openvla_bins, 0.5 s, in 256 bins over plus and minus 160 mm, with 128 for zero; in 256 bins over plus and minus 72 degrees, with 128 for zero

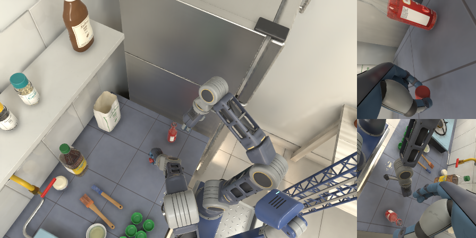R 65 16 1030, 16 16 97, -79 62 2, 64, tips 12 1 105, 20 77 106, 6 77 105, -9 34 56. L -127 199 1317, -48 48 73, 19 88 -44, 13, tips 13 -21 104, 14 -56 105, 5 -38 53, -9 -36 48. Camera 2022, 10 -47 -88

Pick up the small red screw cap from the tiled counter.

128 128 128 128 128 128 200 128 128 128 128 128 128 128 128 128 128 128 128 115 119 123 135 152 110 0 128 128 128 128 128 128 128 128 128 128 128 128
